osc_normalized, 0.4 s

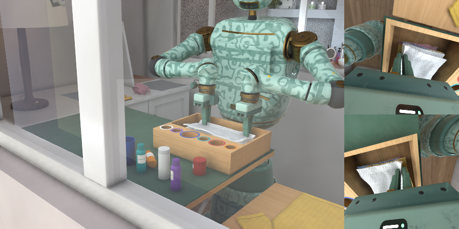R 375 1 67, -1 0 -100, -100 -1 1, 7. L 375 190 66, -1 0 -100, 100 0 -1, 5. Base. Camera 1482 806 517, -71 -64 -30, -67 74 1

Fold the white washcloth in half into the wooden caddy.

[0.001, -0.001, -0.003, 0.000, 0.000, 0.000, 0.51, 0.002, 0.000, -0.002, 0.000, 0.000, 0.000, 0.49, 0.000, 0.000, 0.000]
